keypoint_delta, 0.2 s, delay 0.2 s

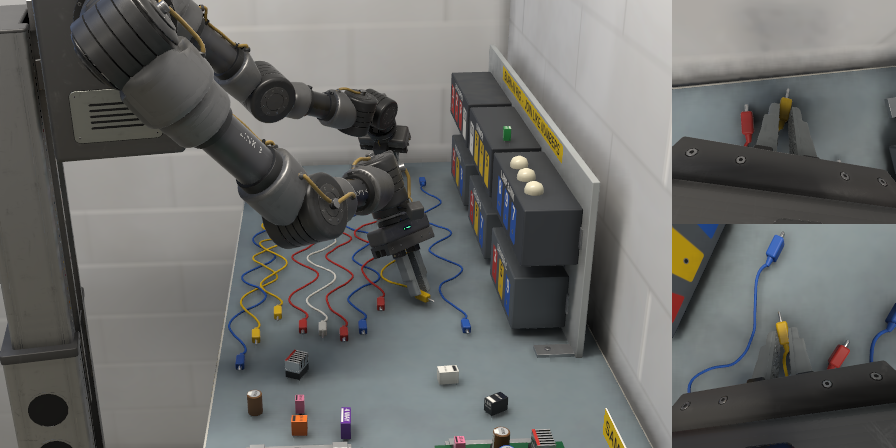R 130 782 1474, 32 88 -36, -75 0 -66, 13. L 116 784 2124, 19 79 58, 95 0 -31, 13. Base. Camera 813, -1 41 91, 100 2 0

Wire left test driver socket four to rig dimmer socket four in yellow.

R493455498506497505530496517 L489447501508498496534498493 B500500500
